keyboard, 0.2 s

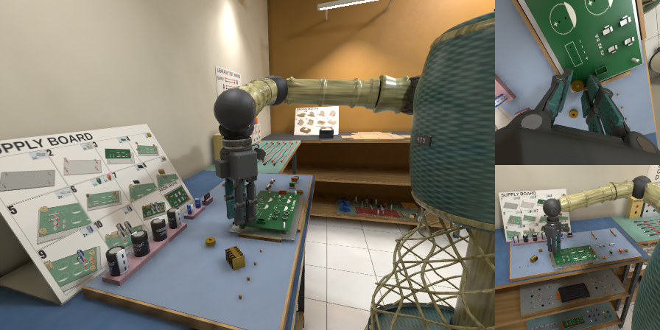R -27 234 495, -1 100 1, 49 1 -87, 27. Base. Camera 300, -1 24 97, 100 5 0

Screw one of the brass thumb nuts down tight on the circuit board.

> f1 q17 x19
